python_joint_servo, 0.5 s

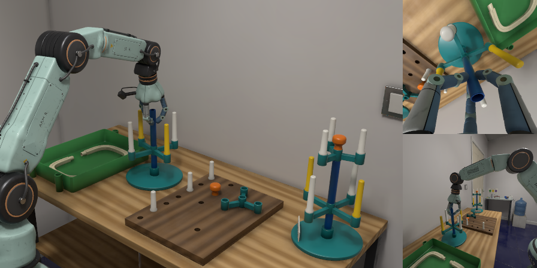R joints 14 24 73 6 62 -17, 577 -127 217, 20 0 -98, 98 2 20, 14, tips 0 -11 142, 14 11 145, -13 10 145. Torso joints 214. Base. Camera -902 -734 821, 89 26 -38, 29 -96 2
arm.servo_j([0.241, 0.420, 1.279, 0.101, 1.082, -0.297])
arm.gripper.move(0.014)
arm.move_thumb(0.000, -0.011, 0.142)
arm.move_index(0.014, 0.011, 0.145)
arm.move_middle(-0.013, 0.010, 0.145)
torso.move(0.214)
base.move(0.000, 0.000, 0.000)

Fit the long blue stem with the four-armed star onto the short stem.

arm.servo_j([0.241, 0.425, 1.262, 0.096, 1.104, -0.293])
arm.gripper.move(0.013)
arm.move_thumb(0.000, 0.007, 0.132)
arm.move_index(-0.015, -0.008, 0.124)
arm.move_middle(0.017, -0.009, 0.122)
